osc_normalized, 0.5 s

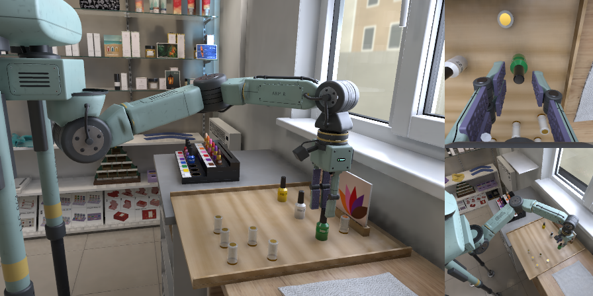R 767 -180 93, 0 0 -100, 1 -100 0, 35. Base. Camera 390 -801 402, 21 95 -25, 98 -21 2

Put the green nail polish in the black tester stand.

[-0.006, -0.002, -0.107, 0.000, 0.000, 0.000, 0.42, 0.000, 0.000, 0.000]
